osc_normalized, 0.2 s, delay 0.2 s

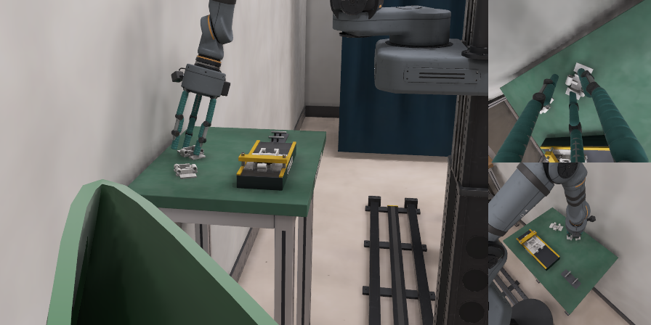R 609 79 27, 24 23 -94, 27 -95 -16, 49. Camera 174 1561 490, 18 -93 -31, -98 -19 -1

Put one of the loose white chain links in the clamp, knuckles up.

[-0.099, 0.020, 0.262, 0.006, 0.002, 0.157, 0.31]
